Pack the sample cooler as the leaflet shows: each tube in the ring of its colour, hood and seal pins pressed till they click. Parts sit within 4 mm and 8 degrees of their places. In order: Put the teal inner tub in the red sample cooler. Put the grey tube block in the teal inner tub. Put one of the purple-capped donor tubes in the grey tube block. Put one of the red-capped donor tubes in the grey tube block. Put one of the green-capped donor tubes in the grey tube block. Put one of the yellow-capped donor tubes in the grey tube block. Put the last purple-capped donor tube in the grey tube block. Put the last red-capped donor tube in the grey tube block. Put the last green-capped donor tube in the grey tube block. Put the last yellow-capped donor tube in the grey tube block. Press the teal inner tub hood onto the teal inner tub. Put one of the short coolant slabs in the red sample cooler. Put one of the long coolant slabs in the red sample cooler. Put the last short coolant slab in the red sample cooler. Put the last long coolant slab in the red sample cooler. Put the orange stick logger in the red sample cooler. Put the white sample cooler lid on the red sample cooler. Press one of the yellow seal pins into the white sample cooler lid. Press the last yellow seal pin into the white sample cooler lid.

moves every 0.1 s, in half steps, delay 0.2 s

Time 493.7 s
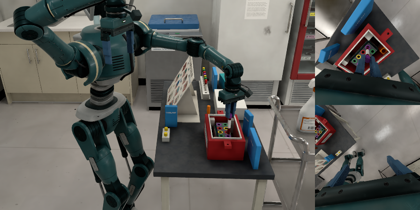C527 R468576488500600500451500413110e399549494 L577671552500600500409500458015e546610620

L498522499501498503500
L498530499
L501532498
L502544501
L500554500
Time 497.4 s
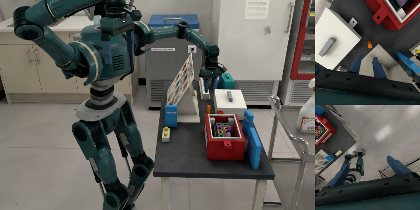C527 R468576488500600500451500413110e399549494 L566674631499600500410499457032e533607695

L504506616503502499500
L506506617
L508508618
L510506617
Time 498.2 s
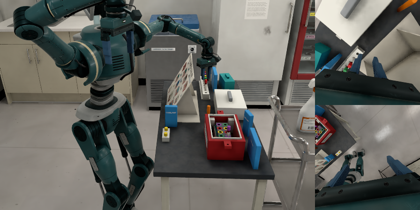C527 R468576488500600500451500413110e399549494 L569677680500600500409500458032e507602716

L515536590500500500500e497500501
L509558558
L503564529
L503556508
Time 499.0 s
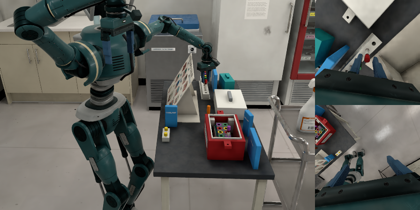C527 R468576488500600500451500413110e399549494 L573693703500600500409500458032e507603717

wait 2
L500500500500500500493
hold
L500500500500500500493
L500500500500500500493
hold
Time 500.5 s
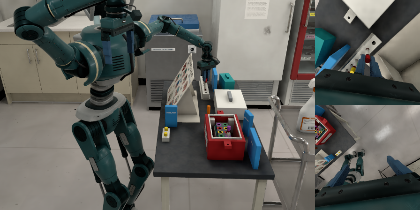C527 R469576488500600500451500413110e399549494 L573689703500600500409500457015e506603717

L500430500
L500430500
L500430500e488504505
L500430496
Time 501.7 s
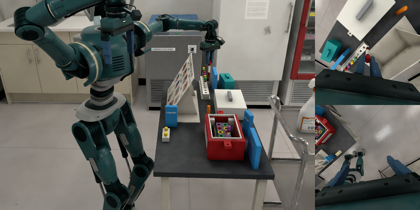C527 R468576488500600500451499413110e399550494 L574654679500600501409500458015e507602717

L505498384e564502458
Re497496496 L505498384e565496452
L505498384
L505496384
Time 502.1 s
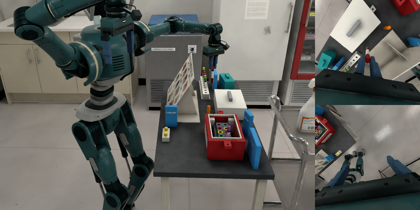C527 R469576488500600500451499413110e399549494 L574653655499600501409500458015e519604709

L505496384
L504496386498500499500
L504498386e555498422
L505498384e552494414
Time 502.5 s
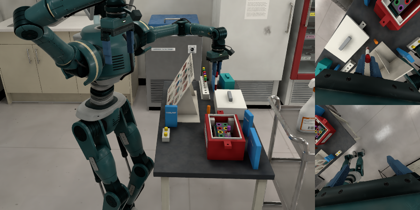C527 R468576488500600500451499413110e399549493 L575653631499600501409500458015e533604696

L507496385
L505496384
L504496386
L504496386
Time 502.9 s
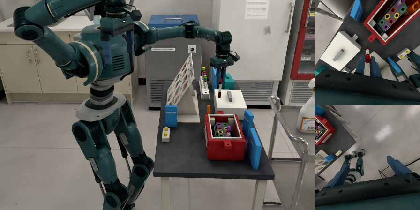C527 R468576488500600500451500413110e399549493 L576652607499600501409500458015e544603678

L505496384
L505500384
L504504386
L503518396
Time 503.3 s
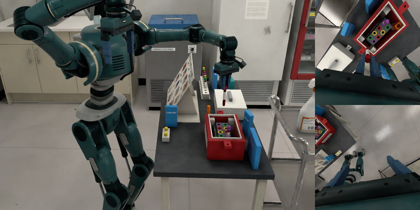C527 R468576488500600500451499413110e399549494 L577652582499600501409500458015e550603656

L504538412
L503560441
L503574472
L501572494
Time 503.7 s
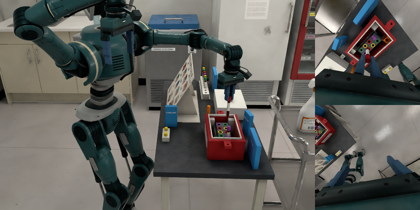C527 R468576488500600500451499413110e399549494 L577657562500600501409500458015e549604634

L502558501
L500538500
hold
hold
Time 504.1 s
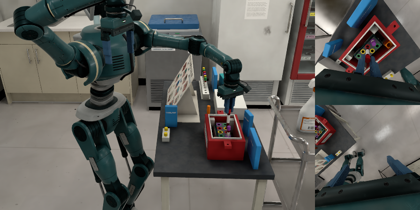C527 R469576488500600500451499413110e399549494 L577670560500600500409500458015e548611630

hold
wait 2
L499510502
L501520503
L501530503
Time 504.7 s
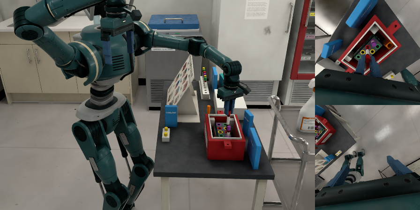C527 R468576488500600500451500413110e399549493 L577671560500600500409500458015e548612630

L500534500
L498546499
L501552498
L501548498
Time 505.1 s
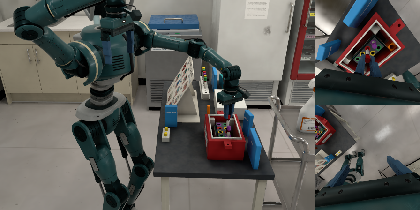C527 R468576488500600500451500413110e399549493 L577678560500600500409500458015e548614630

L500536500
L500520500
hold
hold
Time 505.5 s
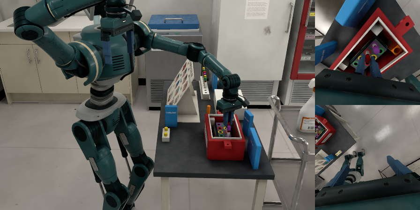C527 R468576488500600500451500413110e399549493 L577687560500600500409500458015e546619628

hold
hold
L500502500500500500510
L500502500500500500509
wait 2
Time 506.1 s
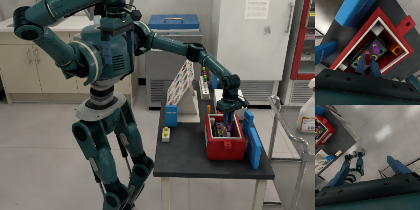C527 R468576488500600500451500413110e399549493 L577687560500600500409500458015e546619628

L500488500
L500468500
L496444507500500500507
L489430521
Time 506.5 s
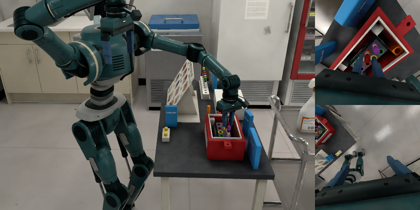C527 R468576488500600500451500413110e399549493 L577686560500600500409500458025e546619628

L479430546
L466442572
L458454593
L456460601
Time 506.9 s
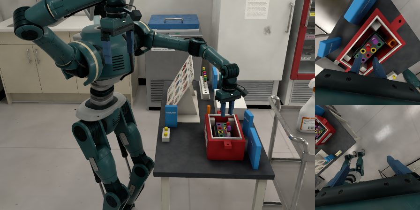C527 R468576488500600500451500413110e399549493 L575674565500600500409500458032e549613636

L459462603
L464462603
L466462604
L469462605e468478603
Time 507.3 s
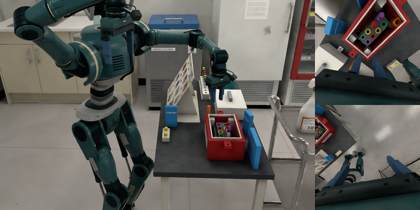C527 R468576488500600500451500413110e399549493 L566665585501600500409501458032e549609659

L473462607e460478601
L476462609e452482599
L481462609499498502500e444486597
L484460611e436488591
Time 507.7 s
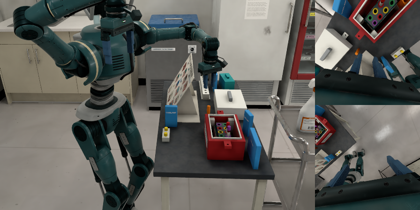C527 R468576488500600500451500413110e399549493 L560656606500600500409500458032e543605680

L489462611e431490584
L492468613502500501500
L497478613
L500488614
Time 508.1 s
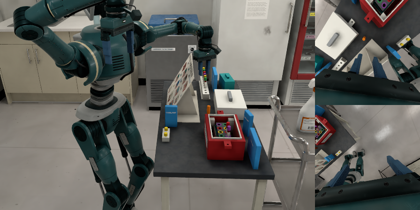C527 R468576488500600500451500413110e399549493 L557648629500600499410500457032e530602700

L507500615
L509508615
L514520610502500501500
L518536606e444502527
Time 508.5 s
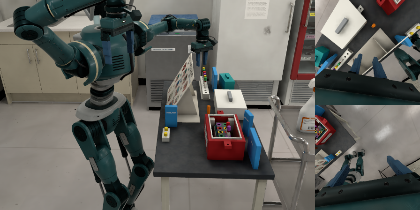C527 R468576488500600500451500413110e399549493 L557645653500600499410500457032e513602713

L520548602e452506523
L523552601
L525550600
L527552601
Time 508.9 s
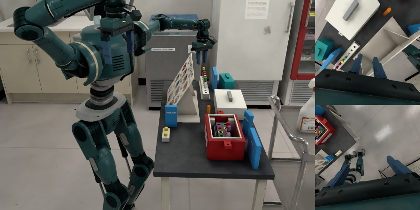C527 R468576488500600500451500413110e399550494 L561652675499600500410499457032e500602720

L531552594
L532556588
L529568575
L527584563
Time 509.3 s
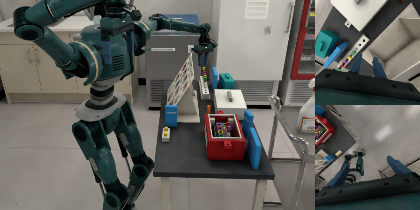C527 R468576488500600500451500413110e399549493 L567663696499600500410499457032e496601721

L521592547
L516590530500500500500
L510576516
L505558507
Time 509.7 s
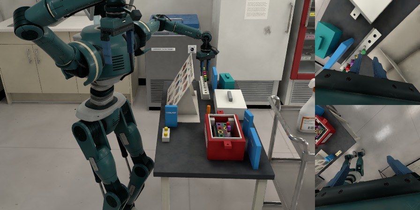C527 R468576488500600500451500413110e399549493 L572679710499600500410499457032e501602719

L502536501
L499516497
hold
L500500500
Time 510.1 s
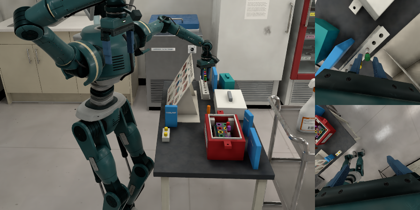C527 R468576488500600500451500413110e399549493 L574692712499600500410499457032e507603717

hold
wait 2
L500500500500500500493
hold
hold
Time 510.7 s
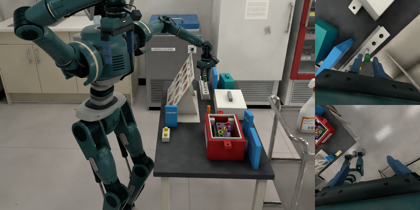C527 R468576488500600500451500413110e399549494 L574693712499600500410499457032e507603717

L500500500500500500493
hold
L500500500500500500493
hold
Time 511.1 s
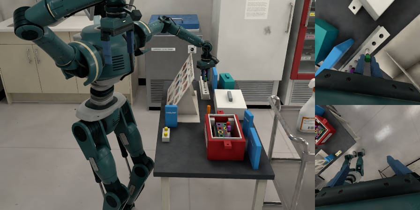C527 R468576488500600500451500413110e399549494 L574693712499600500410499457018e507603717

hold
L500490500
L500470500500500500494
L500452500e481498511
L498440499e478500512
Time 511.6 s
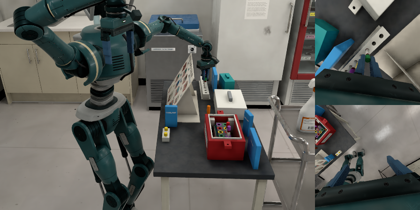C527 R469576488500600500451500413110e399549494 L574692712499600500410499457015e507603717

L500434500e477498511
L500432500e480498508
L500432500e486500506
L500432500
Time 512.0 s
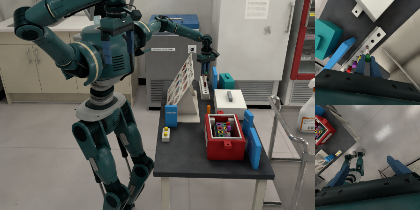C527 R468576488500600500451500413110e399549494 L574680712500600500410500457015e502602719

L500432496
L499430488
L499436466
L499448435
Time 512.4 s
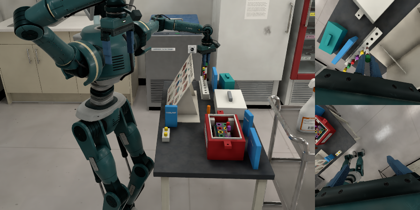C527 R468576488500600500451500413110e399549493 L574666712500600500410500457015e499602720

L499464405
L499482392
L498494389
L499498387
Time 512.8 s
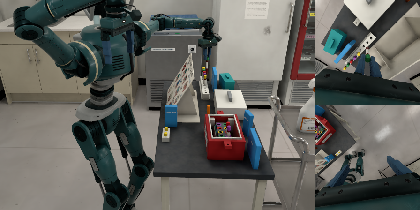C527 R468576488500600500451500413110e399549494 L573655699500600500410500457015e500602720

L499498387
L499498387
L499496387
L499498387
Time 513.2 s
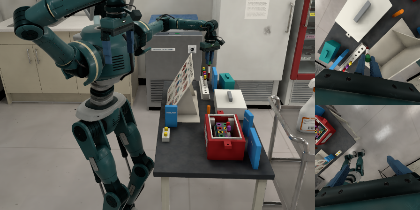C527 R468576488500600500451499413110e399549494 L573654676499600500410499457015e509602716

L498498389
Re500500500 L499498387e561498450
L499496387
L499494387499500497500
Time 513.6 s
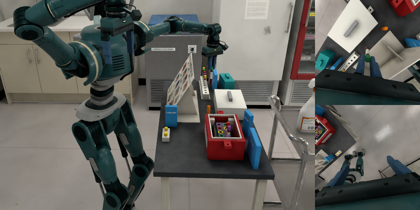C527 R468576488500600500451499413110e399549494 L572653653499600500410499457015e521603708

L497498386
L499498387
L498498389
L496498388
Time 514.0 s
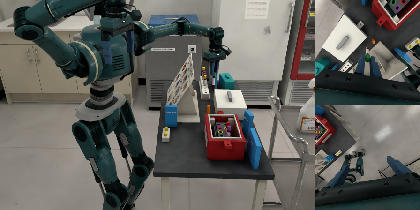C527 R468576488500600500451499413110e399549494 L571652629500600500410500457015e534603695

L497498386
L499496387e539494405
L498496389e531492404
L498496389e524492400
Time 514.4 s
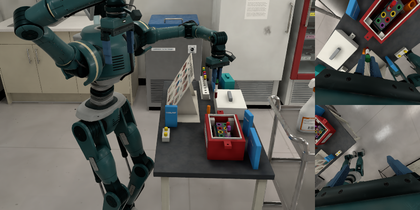C527 R468576488500600500451499413110e399549494 L570652606500600500410500457015e545603676

L498498389
L499496387498500499500
L497500386
L496506388
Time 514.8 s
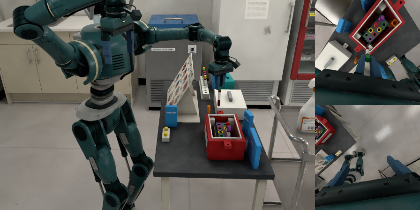C527 R468576488500600500451499413110e399549493 L570651582500600501410500457015e550602655

L497520400
L499540419
L500560446
L503572477
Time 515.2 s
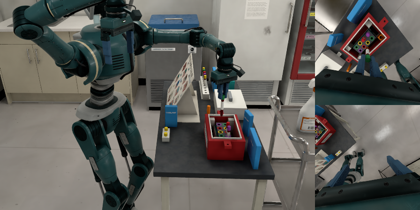C527 R468576488500600500451499413110e399549493 L569653559500600500410500457015e549602632

L502570496
L502556501
L500536500
hold
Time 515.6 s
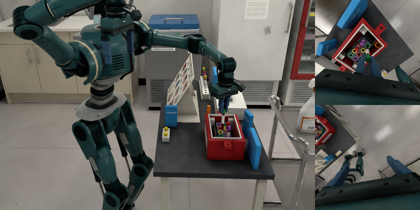C527 R469576488500600500451499413110e399549493 L569666552500600500410500457015e547608625

hold
hold
hold
hold
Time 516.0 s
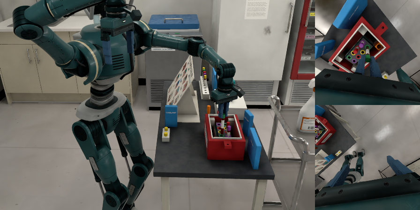C527 R468576488500600500451500413110e399549493 L569671552500600500410500457015e547611625

L501510503
L500522504501500503500
L500532504
L500534500
L500546500
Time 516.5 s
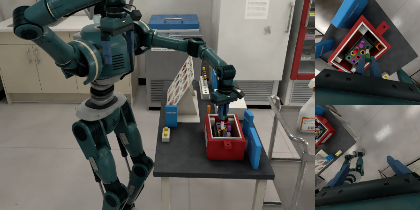C527 R468576488500600500451500413110e399549493 L569674553499600500410499457015e547612625

L498554499
L501550498
L501538498
L501520498
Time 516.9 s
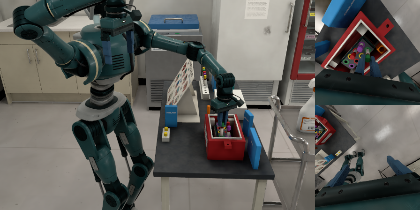C527 R468576488500600500451500413110e399549493 L569683553499600500410499457015e546616624

hold
hold
hold
hold
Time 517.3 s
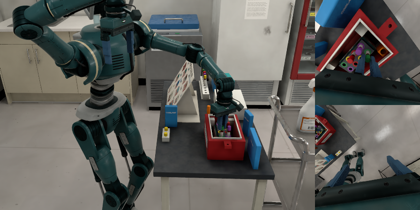C527 R468576488500600500451500413110e399549493 L569687553499600500410499457015e545618623

L499502502500500500510
L499502502500500500509
hold
hold
L500488500
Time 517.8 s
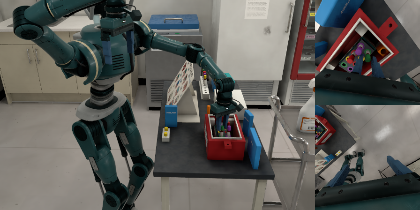C527 R468576488500600500451500413110e399549493 L569687553499600500410499457024e545618623

L501468498
L499446506500500500508
L495432524
L492434552
L487452583
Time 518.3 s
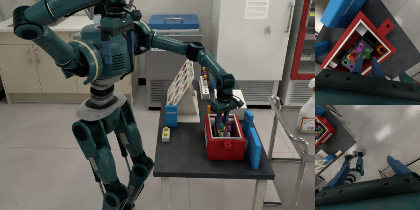C527 R469576488500600500451500413110e399549493 L569681553499600500410499457026e546616624

L485472605499500502500
L485484614
L487490614
L487494614
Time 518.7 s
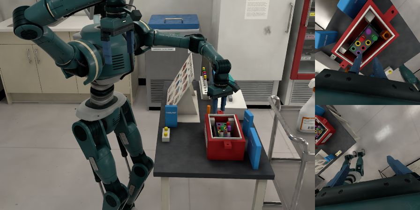C527 R468576488500600500451500413110e399549493 L566671568499600500410499457032e550611642

L489494615
L491492616
L493492615
L493492615
